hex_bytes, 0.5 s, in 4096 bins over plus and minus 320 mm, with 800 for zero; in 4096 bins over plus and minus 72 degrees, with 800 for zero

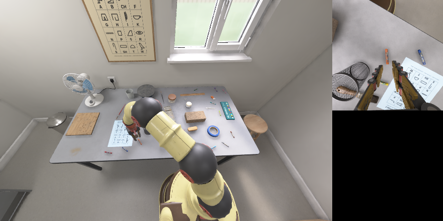R -252 923 403, 0 100 -1, -84 0 -54, 30. Base. Head -3 53. Camera 992, 0 80 60, 100 0 0

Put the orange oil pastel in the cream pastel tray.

8997F69037F67FD7D8F08800800800800800
